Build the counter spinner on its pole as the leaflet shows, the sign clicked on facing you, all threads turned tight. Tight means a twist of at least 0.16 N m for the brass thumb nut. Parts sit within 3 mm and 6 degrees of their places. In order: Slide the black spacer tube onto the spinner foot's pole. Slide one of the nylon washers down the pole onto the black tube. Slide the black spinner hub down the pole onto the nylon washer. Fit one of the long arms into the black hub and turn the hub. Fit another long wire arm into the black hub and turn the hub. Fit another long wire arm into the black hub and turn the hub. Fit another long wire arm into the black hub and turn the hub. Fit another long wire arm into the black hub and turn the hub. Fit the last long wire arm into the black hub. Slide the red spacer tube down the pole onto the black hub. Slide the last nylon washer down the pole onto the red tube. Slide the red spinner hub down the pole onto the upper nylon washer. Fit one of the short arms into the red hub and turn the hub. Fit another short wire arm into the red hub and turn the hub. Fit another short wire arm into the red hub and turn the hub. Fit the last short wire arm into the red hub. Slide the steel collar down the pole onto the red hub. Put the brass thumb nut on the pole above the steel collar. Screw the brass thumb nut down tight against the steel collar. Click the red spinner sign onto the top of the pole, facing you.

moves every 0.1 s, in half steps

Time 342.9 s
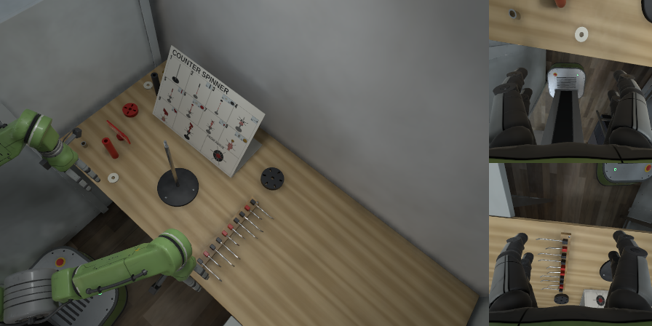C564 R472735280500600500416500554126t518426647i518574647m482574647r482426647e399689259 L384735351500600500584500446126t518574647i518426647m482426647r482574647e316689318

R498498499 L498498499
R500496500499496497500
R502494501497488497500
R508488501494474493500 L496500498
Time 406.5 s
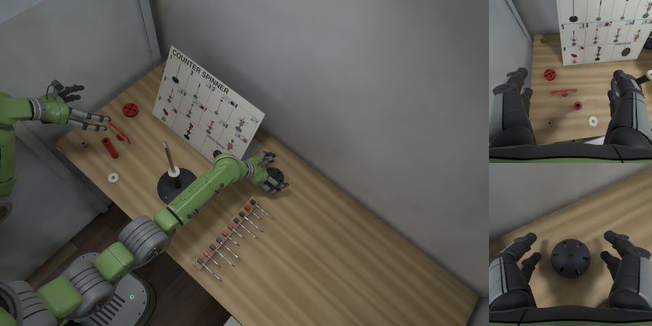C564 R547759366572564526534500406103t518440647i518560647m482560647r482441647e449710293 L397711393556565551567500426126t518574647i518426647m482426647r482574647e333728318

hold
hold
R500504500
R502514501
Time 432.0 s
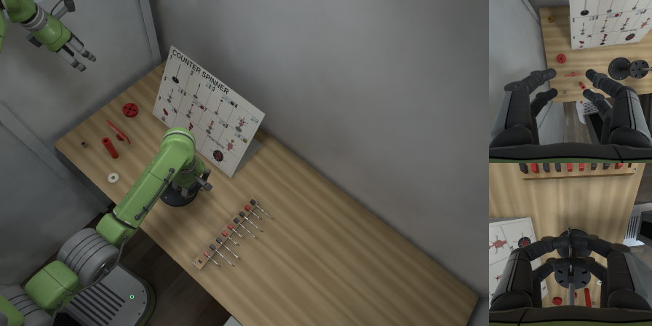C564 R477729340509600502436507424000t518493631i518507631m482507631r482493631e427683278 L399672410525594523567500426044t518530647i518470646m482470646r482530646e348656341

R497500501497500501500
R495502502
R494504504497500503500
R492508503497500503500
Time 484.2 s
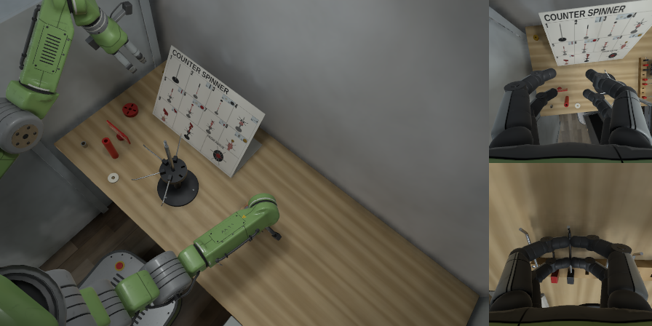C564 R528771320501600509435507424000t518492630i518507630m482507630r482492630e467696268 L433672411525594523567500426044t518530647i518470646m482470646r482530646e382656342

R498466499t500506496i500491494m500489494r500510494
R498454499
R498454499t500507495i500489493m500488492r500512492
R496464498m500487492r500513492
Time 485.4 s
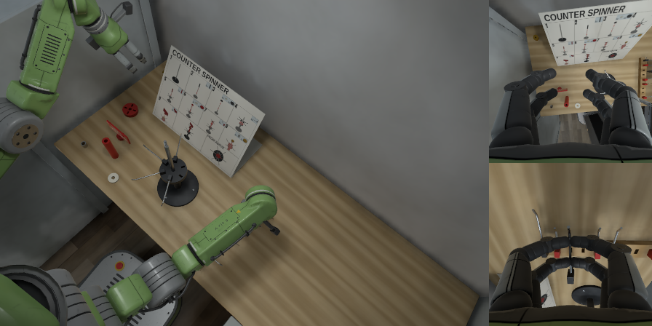C564 R525758321501600509435508424000t518492630i518507630m482507630r482492630e462695266 L433672411525594523567500426044t518530647i518470646m482470646r482530646e382656342

R419442523503498499500m500487491r500513491
R411434528t500509494i500487491m500485490r500515490
R409430532502498501500t500510494i500485490m500484489r500516489
R410430535500498500500t500510493i500484489m500483488r500517488
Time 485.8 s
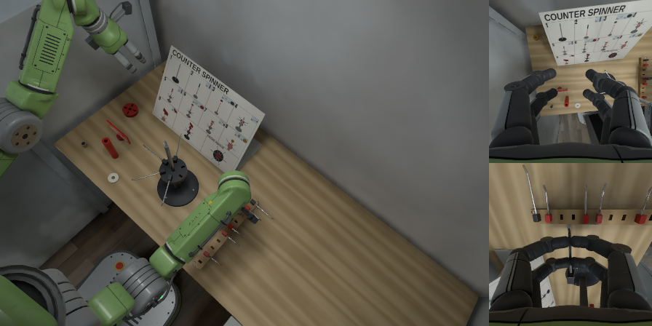C564 R508745327502599511436510424000t518493630i518507630m482507630r482492630e453694263 L432672411525594523567500426044t518530647i518470646m482470646r482530646e382656342

R411434539499498497500
R410442541496500494500
R412456540494500493500
R420470537492498493500
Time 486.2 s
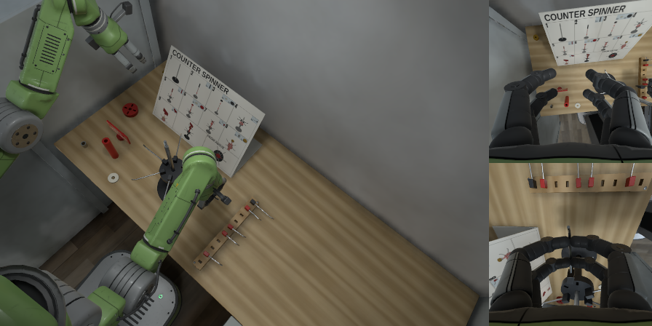C564 R487732336507599509437511423000t518493630i518507630m482507630r482492630e447691265 L432672411525594523567500426044t518530647i518470646m482470646r482530646e382656342

R441482528494498493500
R463492517495500496500t500507495i500489493m500487492r500512492
R482498508m500488492
hold
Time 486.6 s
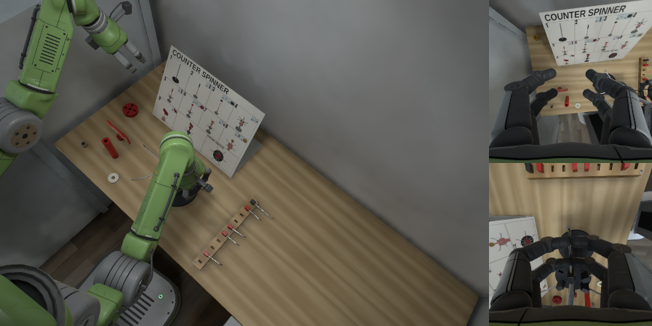C564 R478729340511599505438511422000t518493630i518507630m482507630r482492630e445690267 L432672411525594523567500426044t518530647i518470646m482470646r482530646e382656342

hold
hold
hold
hold
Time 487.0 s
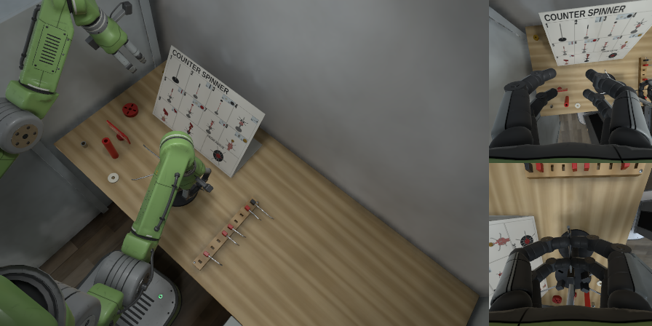C564 R478729340510599506438511422000t518493630i518507630m482507630r482492630e445690267 L432672411525594523567500426044t518530647i518470646m482470646r482530646e382656342

R496502500
R493504501
R493506501503500499500
R495506502
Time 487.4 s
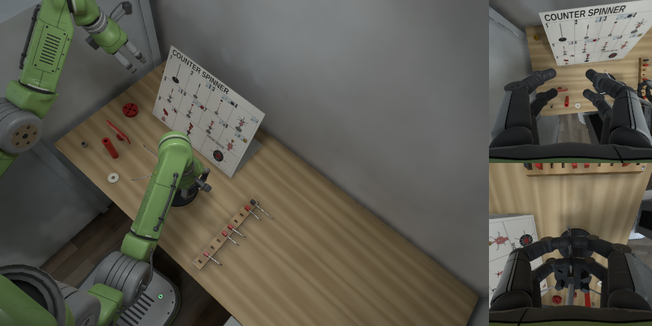C564 R477731341511599506438512422000t518493630i518507630m482507630r482492630e445690267 L432673411525594523567500426044t518530647i518470646m482470646r482530646e382656342

R496508500
R498508499
R500506500
R501504498
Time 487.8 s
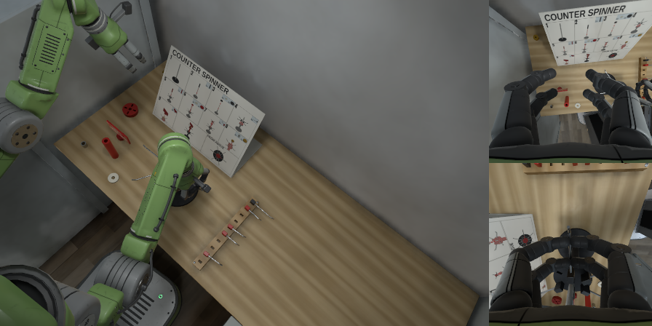C564 R477732341511599506438512422000t518493630i518507630m482507630r482492630e445691267 L432672411525594523567500426044t518530647i518470646m482470646r482530646e382656342

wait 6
R502498496
hold
Rm500487491r500513491
Rt500509494i500487491m500485490r500515490
R502500496t500510493i500484489m500483488r500517488
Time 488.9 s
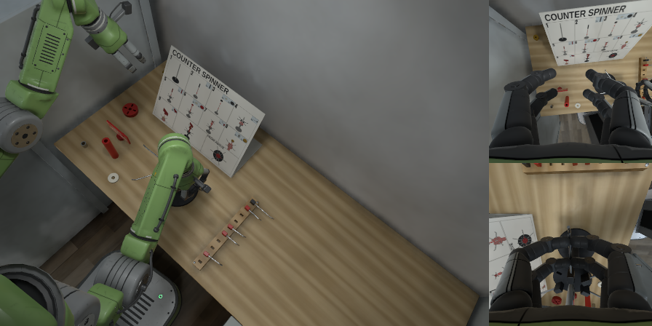C564 R477733341511599507438512422000t518493630i518507630m482507630r482492630e445692267 L432672411525594523567500426044t518530647i518470646m482470646r482530646e382656342

R502502496
R500506496
R497512492500506500500
R494514489500514500500
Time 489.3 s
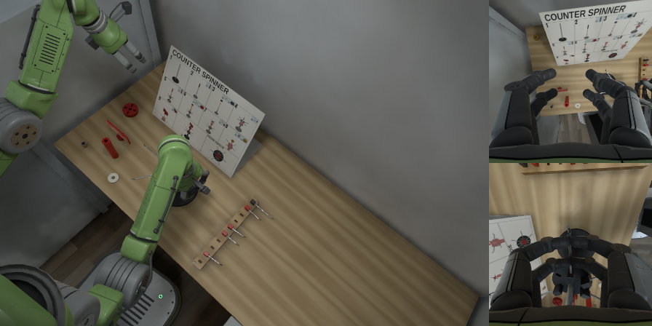C564 R476734341511599506436512424000t518493630i518507630m482507630r482492630e445692266 L432673411525594523567500426044t518530647i518470646m482470646r482530646e382656342

R485508483498528499500
R476504475499542497500
R468502472500552500500
R465500475500554500500
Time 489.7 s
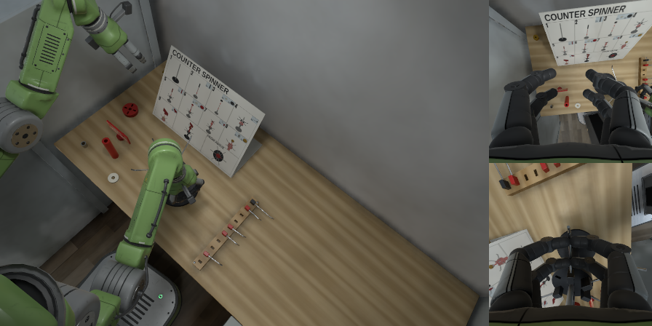C564 R472735337512599503418512444000t518493630i518507630m482507630r482492630e443694263 L432673411525594523567500426044t518530647i518470646m482470646r482530646e382656342

R463500479500554500500
R462500482500554500500
R460500486499554502500
R459500490499554502500
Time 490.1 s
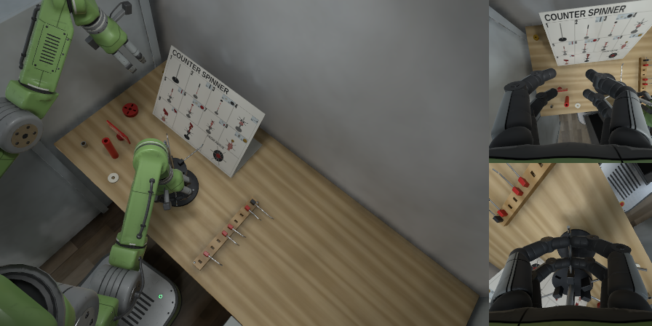C564 R464735334513599498403512480000t518493630i518507630m482507630r482492630e441695262 L432673411525594523567500426044t518530647i518470646m482470646r482530646e382656342

R459500494499554502500
R461498499500552500500
R470498501500542500500
R478500500499528502500
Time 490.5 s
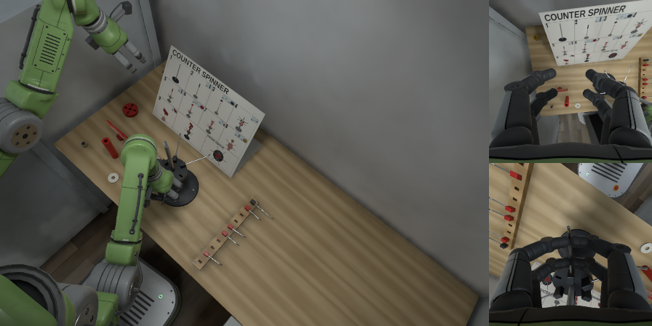C564 R456735333512599494402512516000t518492630i518507630m482507630r482492630e440695263 L432672411525594523567500426044t518530647i518470646m482470646r482530646e382656342

R492500499499510502500
R502498496500496500500
R506498496500492500500t500509494i500487491m500485491r500515490
R506498496500492500500t500508495i500489492m500487492r500513491
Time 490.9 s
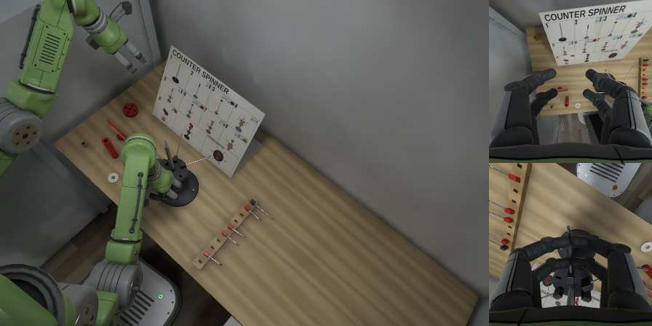C564 R455735333511599493402512518000t518493630i518507630m482507630r482492630e440695264 L432673411525594523567500426044t518530647i518470646m482470646r482530646e382656342

Rt500509494i500487491m500486491r500515490
Rt500508495i500489492m500487492r500513491
R500500496t500509494i500487491m500485491r500515490
Rt500508495i500488492m500487492r500513491
Rt500505497i500492495m500491495r500510494
Rt500502499i500497498m500497498r500503498
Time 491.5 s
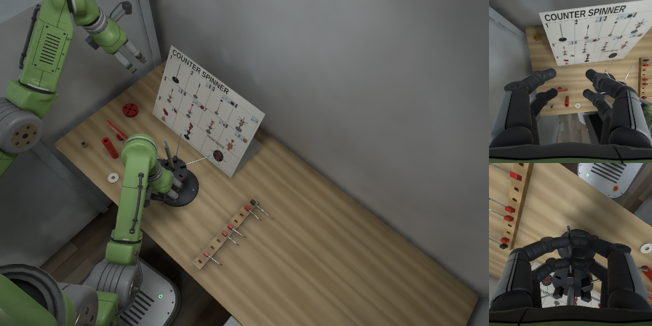C564 R456735333511599493402512517000t518492630i518507630m482507630r482492630e440695264 L432673411525594523567500426044t518530647i518470646m482470646r482530646e382656342

Rt500499500i500501500m500501500r500499500
hold
R499498497t500498500i500502500m500502500r500498500
R499494497t500496500i500505500m500505500r500496500
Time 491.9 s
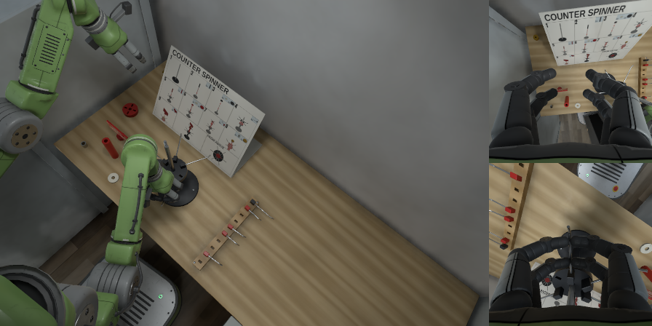C564 R456735333511599493402512517001t518491630i518508630m482508630r482491630e440695264 L432672411525594523567500426044t518530647i518470646m482470646r482530646e382656342

R498490499t500495500i500506500m500506500r500495500
R498482499
R498472499
R503466497503498503500
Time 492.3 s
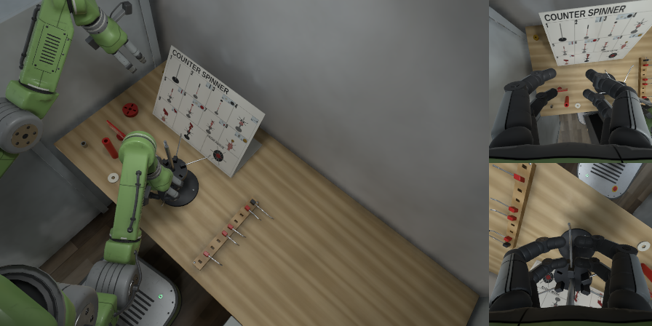C564 R456731333511599494402512516011t518487630i518513630m482513630r482487630e440692264 L432673411525594523567500426044t518530647i518470646m482470646r482530646e382656342

R511466494508496507500
R532480489511490515500
R555498486518484520500
R578518484522478524500
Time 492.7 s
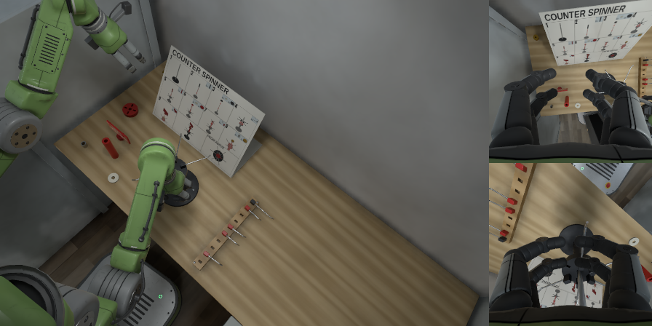C564 R464728332499600505400498508011t518486630i518514630m482514630r482487630e442693261 L432672411525594523567500426044t518530647i518470646m482470646r482530646e382656342

R593534488523472522500
R600544498519468516500
R600548504515468511500
R600550508511466505500
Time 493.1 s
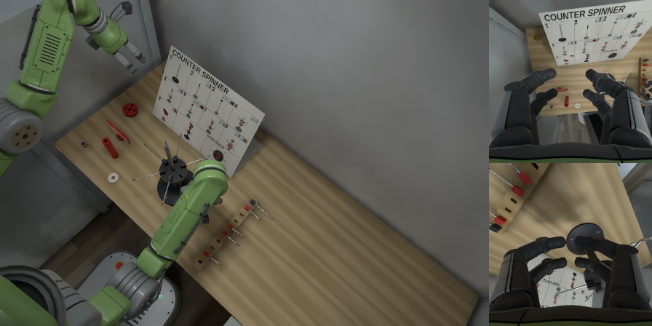C564 R485738332484598515402486484011t518486630i518514630m482514630r482487630e449698262 L432672411525594523567500426044t518530647i518470646m482470646r482530646e382656342

R599550510507464499500
R600550508505462493500
R599548506502462490500
R598546503496460488500
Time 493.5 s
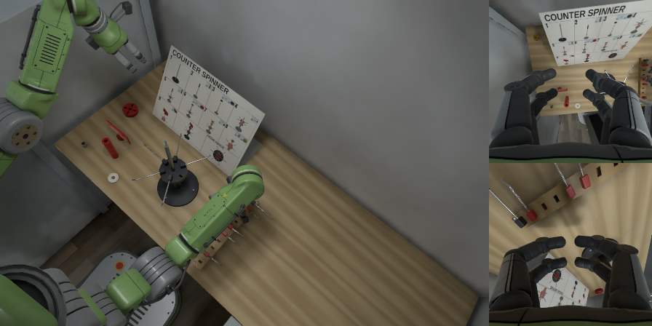C564 R506749334482598512410489457011t518486630i518514630m482514630r482487630e461696270 L432672411525594523567500426044t518530647i518470646m482470646r482530646e382656342

R598546499495460487500
R599544495491460485500
R596542492490460483500
R587536492489464485500
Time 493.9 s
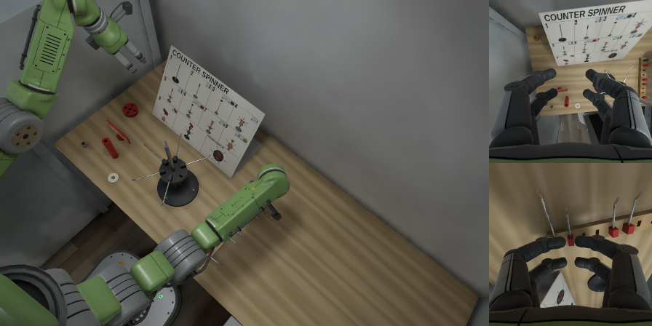C564 R527759333488599502426493433011t518486630i518514630m482514630r482487630e475689279 L433672411525594523567500426044t518530647i518470646m482470646r482530646e382656342

R574530489490468487500
R551520491493478491500
R528512494495486491500
R512502498
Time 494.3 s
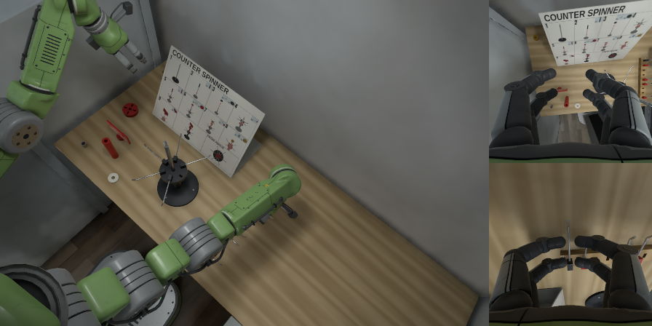C564 R538763331493600496436493424011t518486630i518514630m482514630r482487630e484682285 L433672411525594523567500426044t518530647i518470646m482470646r482530646e382656342

R501498498
hold
hold
hold
hold
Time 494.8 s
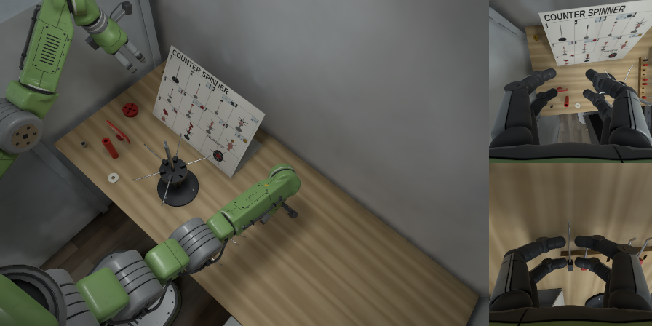C564 R538763331495600496436493424011t518486630i518514630m482514630r482487630e484682285 L433672411525594523567500426044t518530647i518470646m482470646r482530646e382656342

hold
R496496500
hold
hold
hold
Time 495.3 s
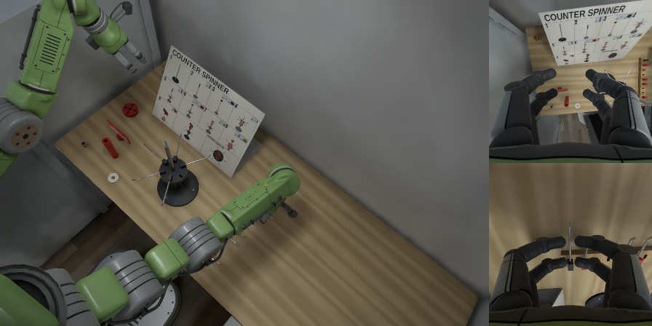C564 R538763331495600496436493424011t518486630i518514630m482514630r482487630e484682285 L432672411525594523567500426044t518530647i518470646m482470646r482530646e382656342

R496502498
R497508497501500503500
R497518497503500503500
R499524497505500504500
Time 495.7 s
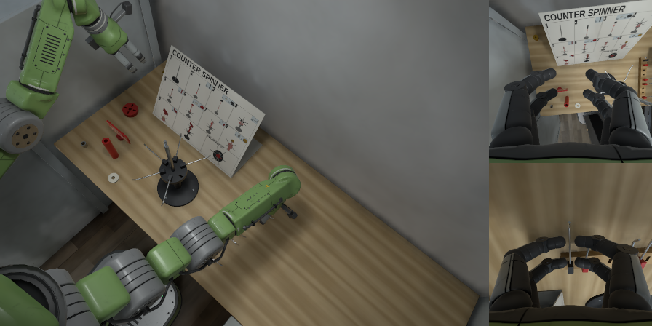C564 R538765331493600496436493424011t518486630i518514630m482514630r482487630e485682285 L432672411525594523567500426044t518530647i518470646m482470646r482530646e382656342

R499526497
R498522499502502501500e519474512
R496516498
R496508498
